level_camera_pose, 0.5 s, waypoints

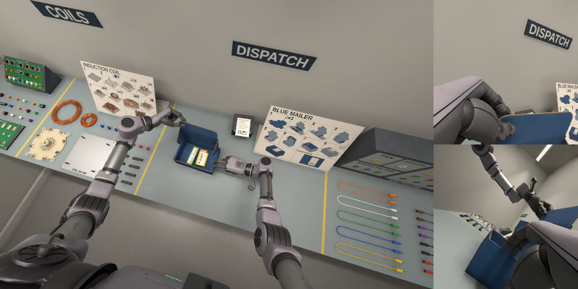R 26 867 207, -59 78 21, -74 -62 24, 73, tips 15 3 125, 25 91 125, 5 91 125, -11 40 66, -27 38 60. L -152 667 360, 78 60 -16, -32 17 -93, 0, tips 16 -42 124, 21 -55 126, 5 -53 126, -12 -42 56, -28 -39 52. Base. Camera 1786, 0 93 36, 100 0 0
R506717302441578521426438524073t500500500i500500500m500500500r500500500l500500500 L462667340578560484468517407000t500500500i500500500m500500500r500500500l500500500 B500500500

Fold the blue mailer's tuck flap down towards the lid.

R507720301444581519423441526059t500500499i500497501m500473497 L463670344585553504472551419000t502478490i499513494m500511494r500499499l500500499
